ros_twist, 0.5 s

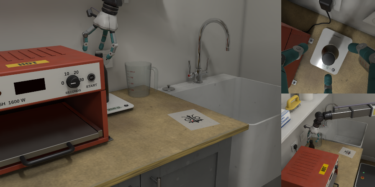R 744 498 232, 29 21 -93, -9 -96 -25, 90, tips 0 -53 147, 46 27 147, -46 27 146. Camera -254 979 401, 79 -53 -31, -56 -82 -2

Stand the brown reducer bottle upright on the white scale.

twist: {linear: {x: -0.001, y: 0.000, z: 0.022}, angular: {x: -0.02, y: 0.02, z: 0.00}}
gripper: {position: 0.091}
thumb: {thumb_x: 0.000, thumb_y: 0.000, thumb_z: 0.000}
index: {index_x: 0.000, index_y: 0.000, index_z: 0.000}
middle: {middle_x: 0.000, middle_y: 0.000, middle_z: 0.000}
